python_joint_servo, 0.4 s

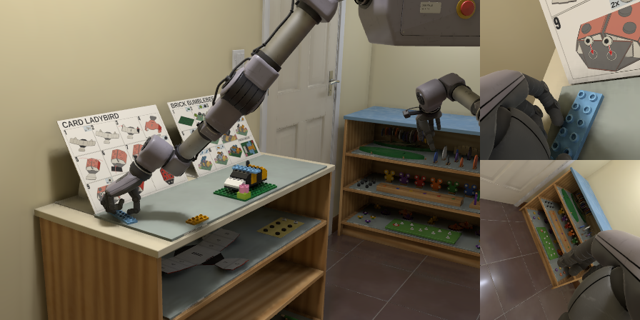R joints -19 6 125 158 68 -166, 377 -259 972, 3 -32 -95, 96 -24 11, 96, tips 15 -12 123, 26 105 124, 5 106 125, -16 106 122, -40 102 103. L joints -6 40 39 4 -30 85, 219 759 816, 0 0 -100, -12 -99 0, 18, tips 16 -24 108, 23 -69 110, 5 -43 74, -11 -40 66, -27 -37 60. Torso joints 635. Base. Camera -1254 678 1361, 95 -17 -25, -17 -99 1
right.servo_j([-0.332, 0.099, 2.180, 2.756, 1.194, -2.899])
right.gripper.move(0.096)
right.move_thumb(0.015, -0.012, 0.123)
right.move_index(0.026, 0.105, 0.124)
right.move_middle(0.005, 0.106, 0.125)
right.move_ring(-0.016, 0.106, 0.122)
right.move_little(-0.040, 0.102, 0.103)
left.servo_j([-0.108, 0.690, 0.685, 0.075, -0.526, 1.487])
left.gripper.move(0.018)
left.move_thumb(0.016, -0.024, 0.108)
left.move_index(0.023, -0.069, 0.110)
left.move_middle(0.005, -0.043, 0.074)
left.move_ring(-0.011, -0.040, 0.066)
left.move_little(-0.027, -0.037, 0.060)
torso.move(0.635)
base.move(0.000, 0.000, 0.000)

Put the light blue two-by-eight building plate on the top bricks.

right.servo_j([-0.331, 0.100, 2.179, 2.757, 1.195, -2.898])
left.servo_j([-0.096, 0.685, 0.666, 0.066, -0.517, 1.486])
left.gripper.move(0.000)
left.move_thumb(0.016, -0.034, 0.105)
left.move_index(0.022, -0.057, 0.105)
left.move_middle(0.005, -0.043, 0.071)
left.move_ring(-0.011, -0.040, 0.063)
left.move_little(-0.027, -0.037, 0.058)
